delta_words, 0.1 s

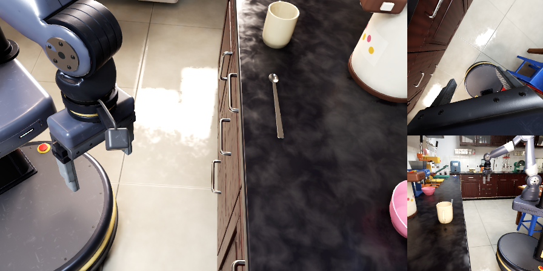R -126 485 297, -4 99 -12, -65 -12 -75, 94. Camera 1448, 6 80 60, 100 -8 0

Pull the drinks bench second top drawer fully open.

R right 24 down 21 away 26 tipnear 10 ccw 9 tipleft 3 close 9
